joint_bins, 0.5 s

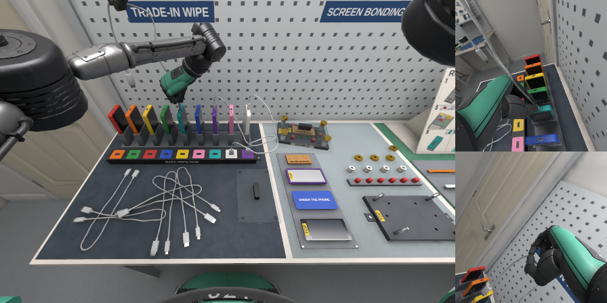R joints 121 5 -92 73 77 -34 40, 557 230 443, 38 43 -82, 55 61 57, 0, tips 18 38 107, 19 51 108, 6 45 63, -10 43 56, -22 42 51. L joints 103 12 -103 58 68 -110 151, 622 165 191, 31 10 -95, 24 -97 -3, 0, tips 15 -40 125, 16 -53 126, 6 -45 63, -10 -43 56, -22 -42 51. Torso joints 286. Base. Head 0 43. Camera 117 0 489, 67 0 -74, 0 -100 0

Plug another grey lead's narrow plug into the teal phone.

127 127 128 126 129 128 126 0 128 128 128 128 128 128 128 128 128 128 128 128 128 128 128 123 126 127 124 126 132 128 0 128 128 127 128 128 128 128 128 128 128 128 128 128 128 128 128 128 128 128 128 128
